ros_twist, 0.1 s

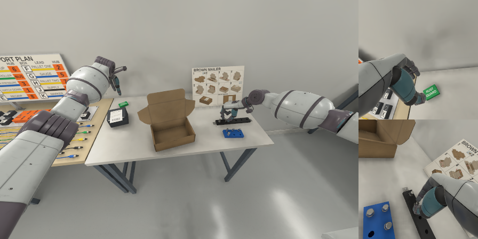R 732 -409 893, 0 0 -100, 77 64 0, 4, tips 22 41 153, 24 76 155, 9 54 93. L 1023 356 997, 0 -1 -100, -88 -48 0, 61, tips 21 -17 153, 30 -99 154, 6 -99 154. Base. Head -7 45. Camera 176 -10 1482, 70 -9 -71, -12 -99 0

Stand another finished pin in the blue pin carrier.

right_twist: {linear: {x: 0.000, y: 0.000, z: 0.000}, angular: {x: 0.00, y: 0.00, z: 0.00}}
right_gripper: {position: 0.000}
right_thumb: {thumb_x: 0.000, thumb_y: 0.000, thumb_z: 0.000}
right_index: {index_x: 0.001, index_y: -0.010, index_z: 0.000}
right_middle: {middle_x: 0.000, middle_y: 0.000, middle_z: 0.000}
left_twist: {linear: {x: 0.000, y: 0.000, z: 0.000}, angular: {x: 0.00, y: 0.00, z: 0.00}}
left_gripper: {position: 0.061}
left_thumb: {thumb_x: 0.000, thumb_y: 0.000, thumb_z: 0.000}
left_index: {index_x: 0.000, index_y: 0.000, index_z: 0.000}
left_middle: {middle_x: 0.000, middle_y: 0.000, middle_z: 0.000}
cmd_vel: {linear: {x: 0.000, y: 0.000}, angular: {z: 0.00}}
head: {pan: 0.00, tilt: 0.00}
